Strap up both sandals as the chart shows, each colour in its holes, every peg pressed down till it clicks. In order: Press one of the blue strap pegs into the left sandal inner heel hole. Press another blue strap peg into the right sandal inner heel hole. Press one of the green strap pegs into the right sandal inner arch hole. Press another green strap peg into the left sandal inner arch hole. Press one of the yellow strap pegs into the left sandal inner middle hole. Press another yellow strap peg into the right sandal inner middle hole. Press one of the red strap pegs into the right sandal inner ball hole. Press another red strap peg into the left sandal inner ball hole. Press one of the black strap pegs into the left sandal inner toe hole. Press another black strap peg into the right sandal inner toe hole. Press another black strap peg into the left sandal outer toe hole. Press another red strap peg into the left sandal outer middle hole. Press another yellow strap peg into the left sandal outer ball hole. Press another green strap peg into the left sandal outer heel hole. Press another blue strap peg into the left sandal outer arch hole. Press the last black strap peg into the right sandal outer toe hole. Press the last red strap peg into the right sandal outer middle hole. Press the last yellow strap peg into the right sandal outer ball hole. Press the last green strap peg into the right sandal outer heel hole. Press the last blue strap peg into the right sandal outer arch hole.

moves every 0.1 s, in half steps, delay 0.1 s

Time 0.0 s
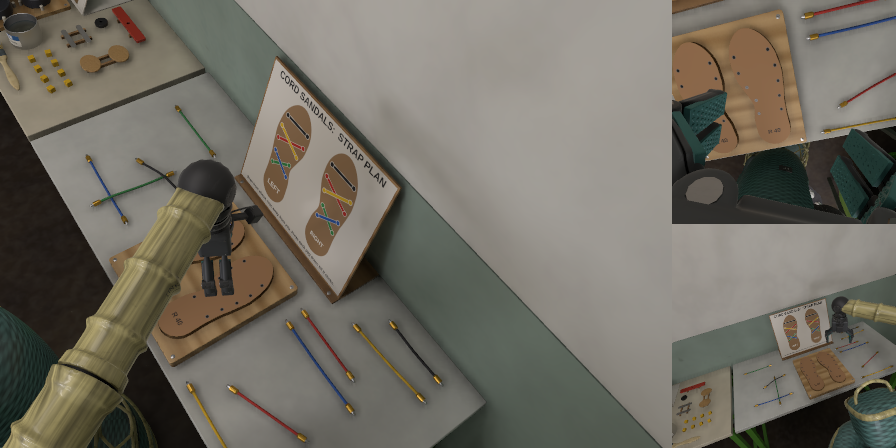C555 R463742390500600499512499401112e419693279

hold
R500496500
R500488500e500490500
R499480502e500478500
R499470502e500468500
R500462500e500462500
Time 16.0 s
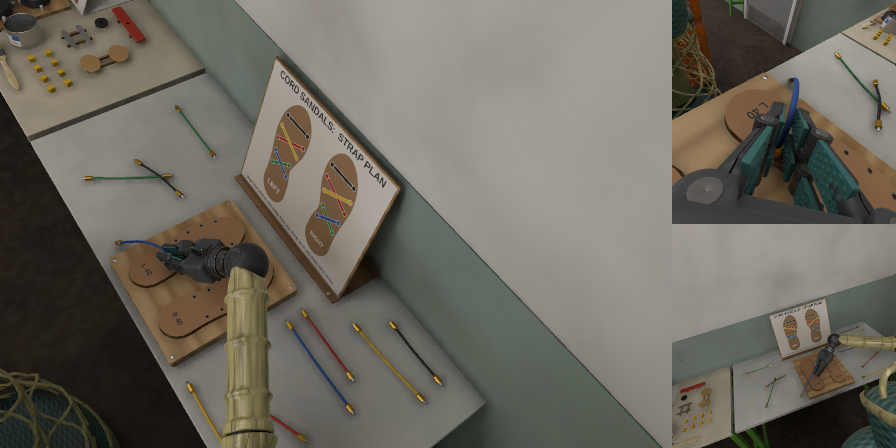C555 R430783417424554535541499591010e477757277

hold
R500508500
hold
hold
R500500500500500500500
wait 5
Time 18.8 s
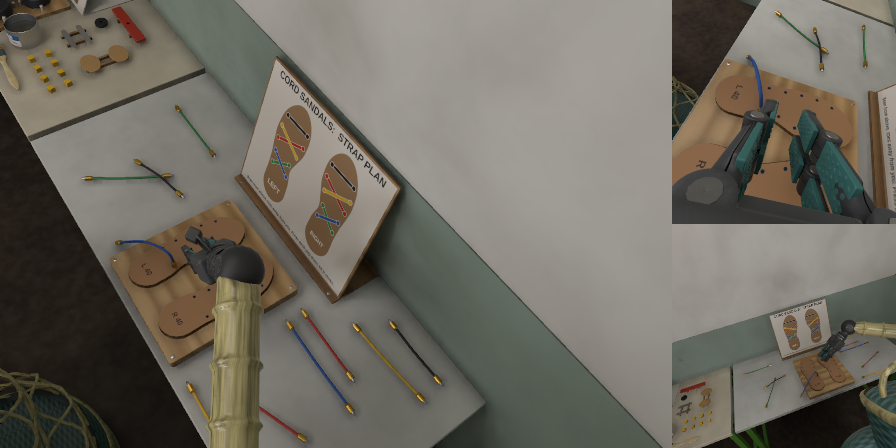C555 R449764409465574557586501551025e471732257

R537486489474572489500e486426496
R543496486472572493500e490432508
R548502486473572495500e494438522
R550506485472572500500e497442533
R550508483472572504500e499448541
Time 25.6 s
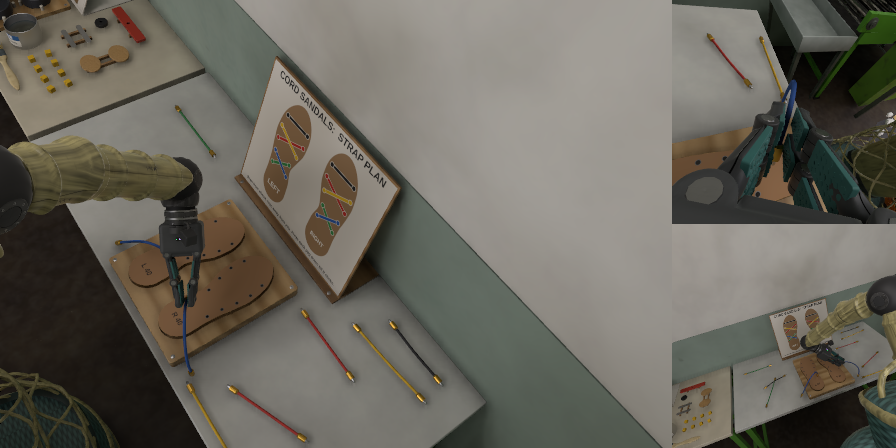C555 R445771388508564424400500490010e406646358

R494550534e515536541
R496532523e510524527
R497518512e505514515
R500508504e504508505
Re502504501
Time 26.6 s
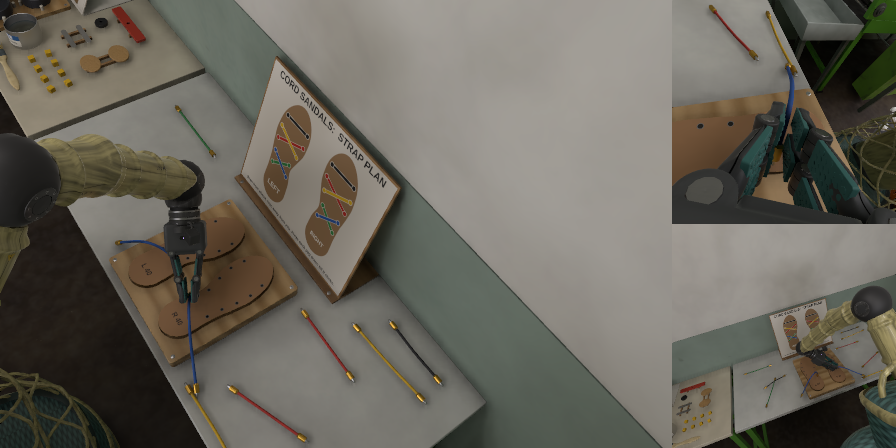C555 R444779393508565424401500490010e409652365

hold
R502502501489502498500
R505504503480502498500
R504506505485500498500
R502506501
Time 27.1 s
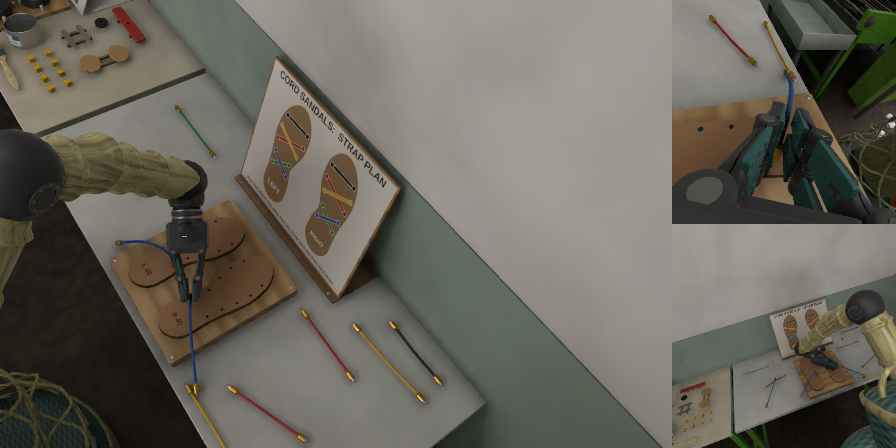C555 R445780394508557418400500491010e408655371

R499506497
R499508497
R499508502e508506502
R499506502
R500504500
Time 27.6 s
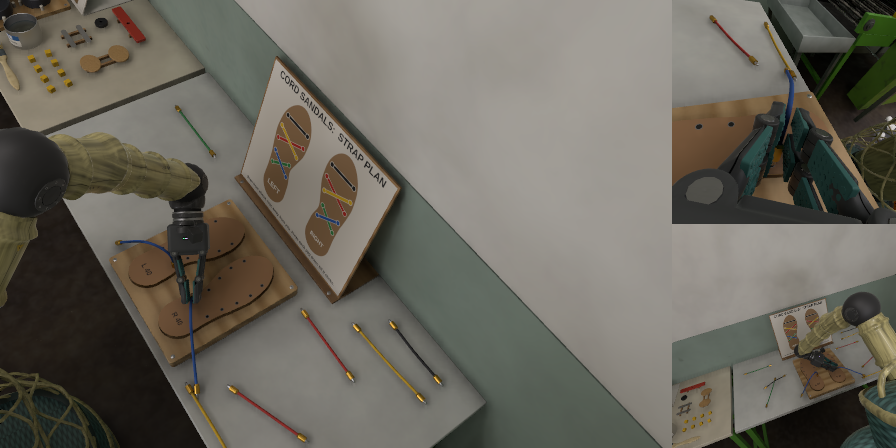C555 R445782394508557418400500491010e409656372

R500504504
R499504509
R497504512
R498502515
R497502517
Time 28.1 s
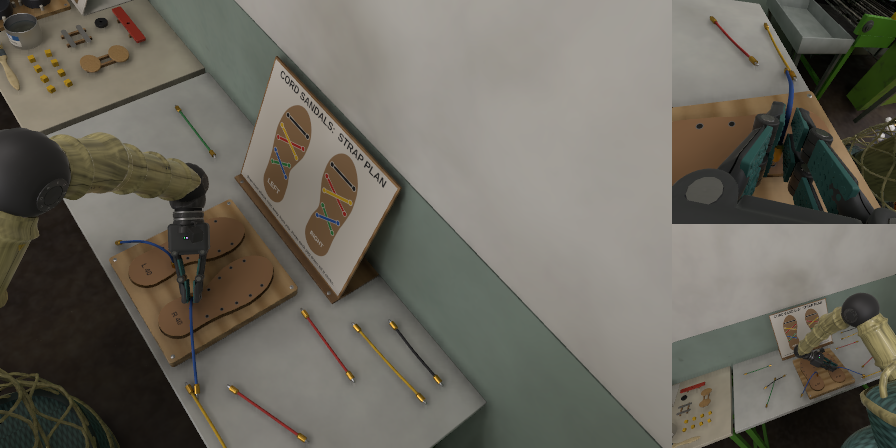C555 R445782394508556418400500491011e408657373

R497502517
R498502515
R499502513
R498502511502500501500
hold
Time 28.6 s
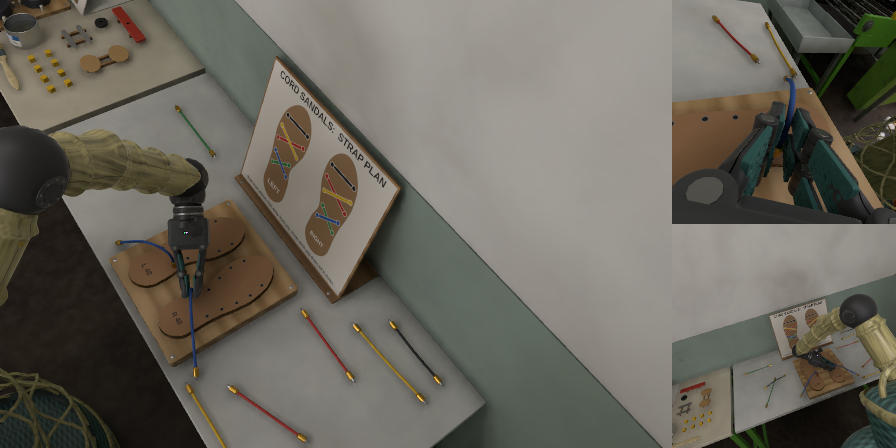C555 R445781397508556418400500491011e408658374

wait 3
R500504500
R500504496500500500500
R500502496
Re508504498
hold
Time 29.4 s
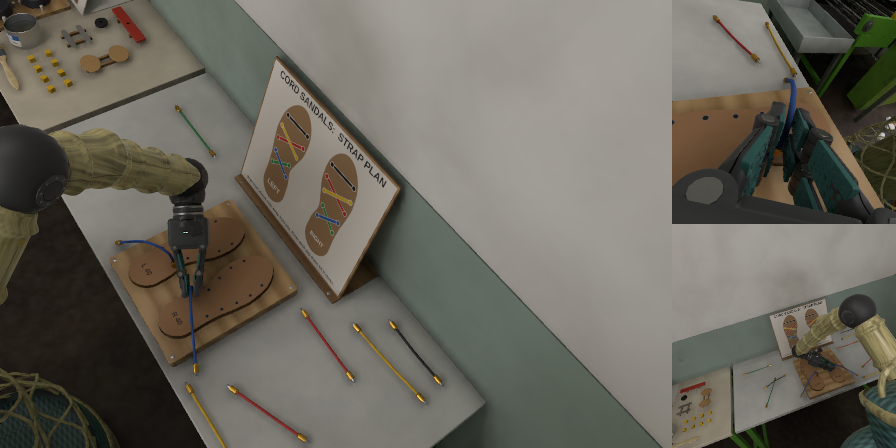C555 R445782397508556418400500490010e408658374

hold
R499506497
R498510499
R498514499
R499516497
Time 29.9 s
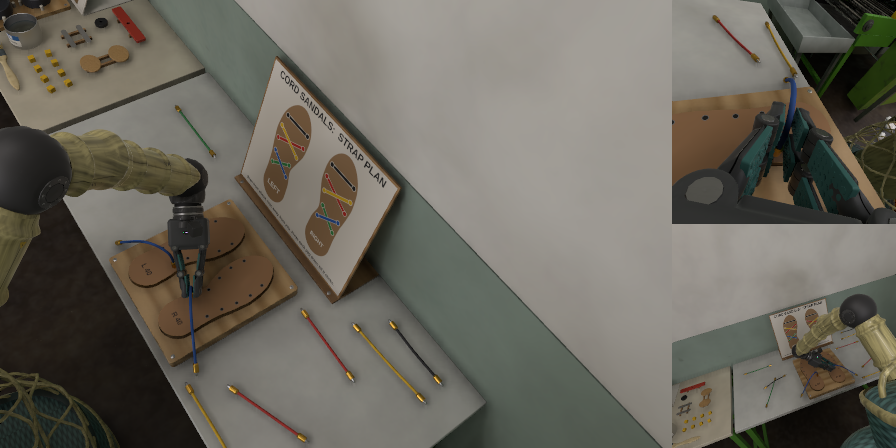C555 R445782397508556418400501491010e408659375

R499518497
R499518497
R498518499
hold
R498512499
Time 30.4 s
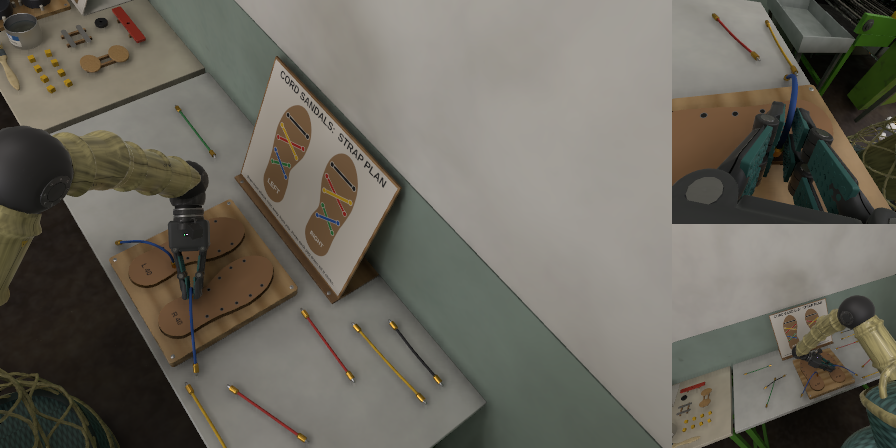C555 R445784397508555417400501491011e408660376

R498506499
hold
hold
R500500500500500500500
hold
hold
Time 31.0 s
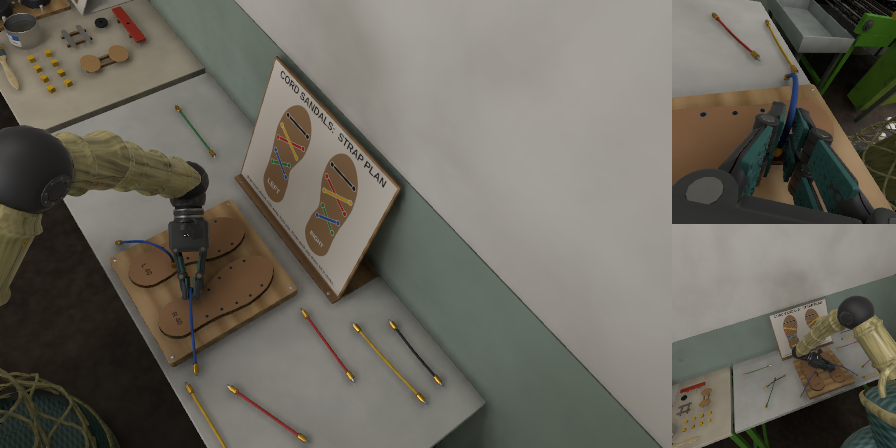C555 R445784397508555417400501491010e408660376

hold
R500500500500500500514
hold
hold
hold
R498498503
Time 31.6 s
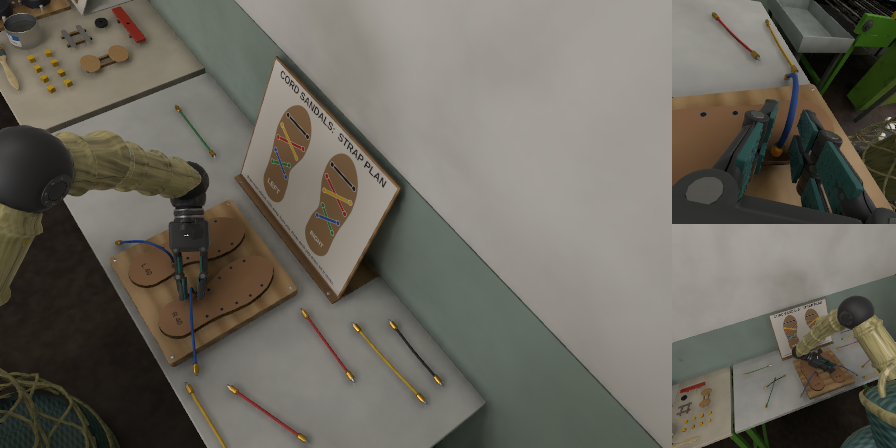C555 R445784397508555417400501491025e408660376

R497492512502500501500
R496480523
R494464538e488492500
R489446551504494500500e481482493
R479432560515484502500e469462477
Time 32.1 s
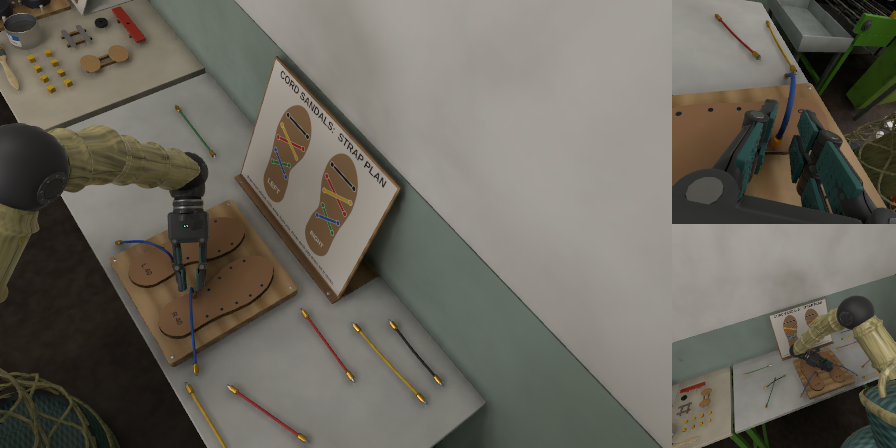C555 R444778404508557418400500490025e405657375

R465430560525474505500e462446457
R450440561536462510500e468438435
R439460564542454515500e483440423
R430482568546450520500e505454424
R425502577546446525500e528474433
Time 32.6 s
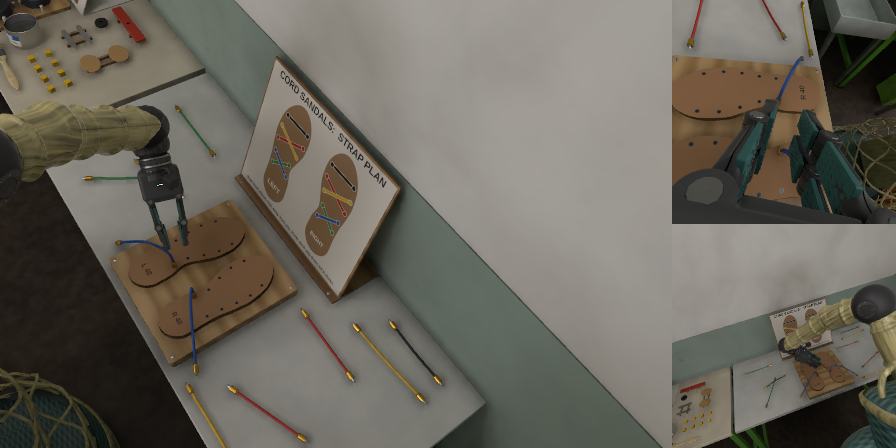C555 R432763421525579444409500458025e399643359

R422516582541446529500e544496449
R420524585533446531500e553514473
R419530587525446529500e555530497
R420534590520444526500e552540519
R419536591515444522500e548550537
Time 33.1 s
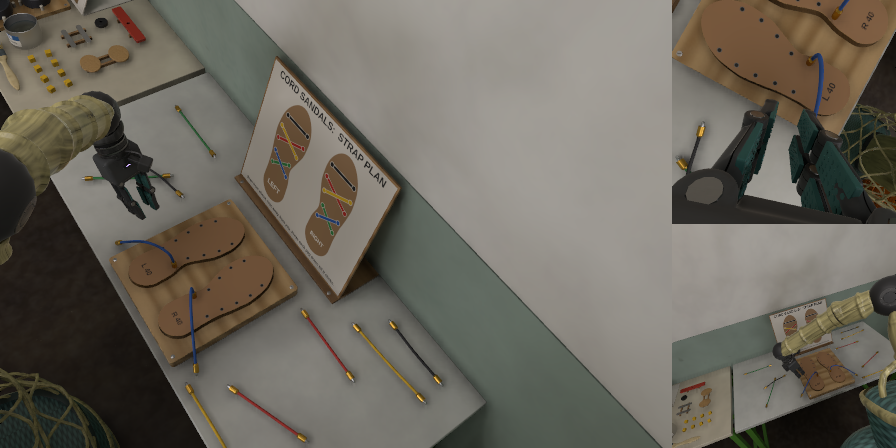C555 R410769444521596484442499419025e410647355

R418536593511444520500e542558550
R415538594508446521500e539568560
R416540592507448520500e535576567
R422544586503452518500e526578571
R430546575503460515500e512572570
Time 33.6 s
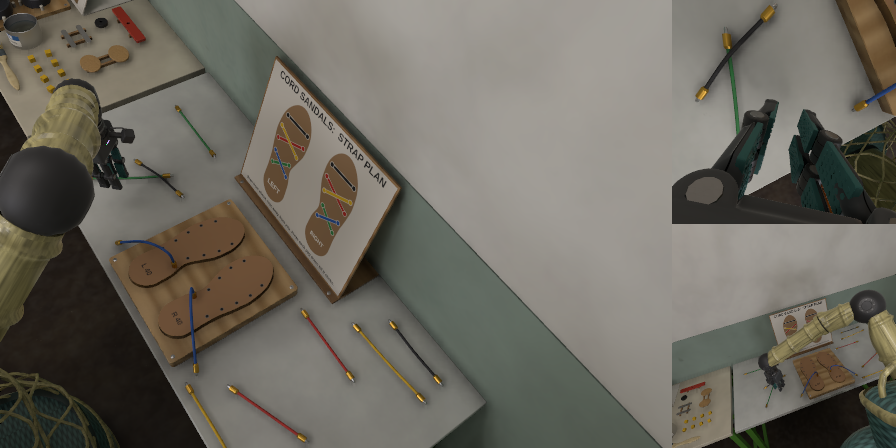C555 R388778469507600498489499401025e419665373

R444544560501472510500e502560559
R457540542501482505500e496546546
R473530526502490504500e494528529
R486520513502496501500e495514516
R495508504
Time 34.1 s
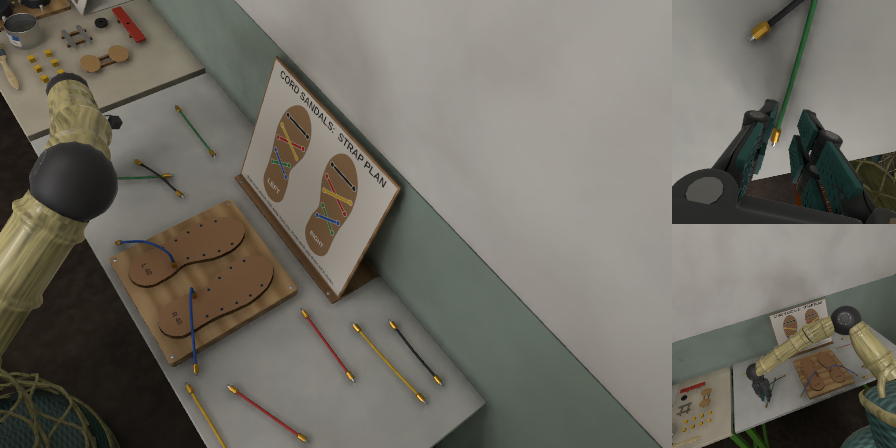C555 R376788482500600499509499400025e417676384

hold
hold
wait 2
R500502500
hold
hold
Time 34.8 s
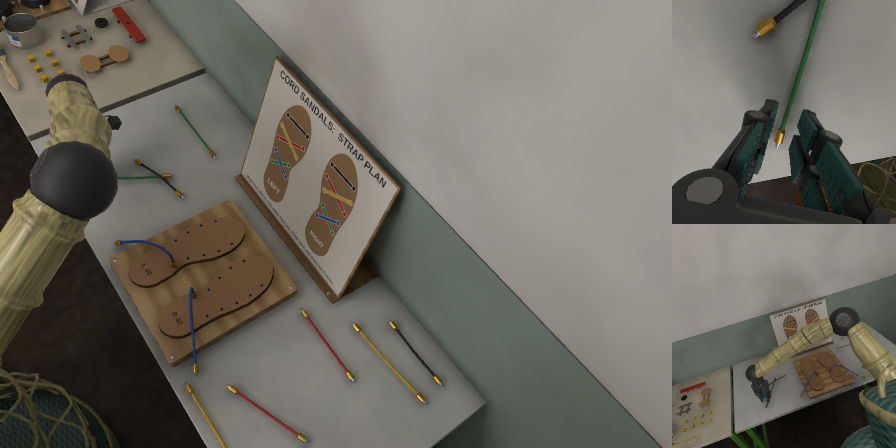C555 R376789482500600500509500400025e417676384

R501500498
hold
hold
R498514499500496500500
R498530499502494501500
